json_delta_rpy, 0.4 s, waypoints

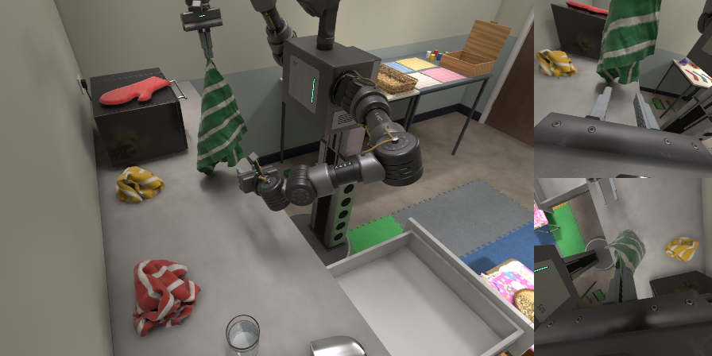R 504 35 1427, -6 16 -99, 100 -6 -7, 2. L 482 265 1132, 0 -96 -29, -100 0 0, 40. Camera 766 1016 1739, -33 -70 -63, -90 43 0

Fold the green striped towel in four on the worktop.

{"right": {"position": {"x": -4.1, "y": -2.8, "z": 3.4}, "rotation": {"roll": -0.1, "pitch": 0.1, "yaw": 15.3}, "grip": 0.00}, "left": {"position": {"x": 2.2, "y": -12.9, "z": -22.1}, "rotation": {"roll": 1.4, "pitch": 0.0, "yaw": 0.0}}}
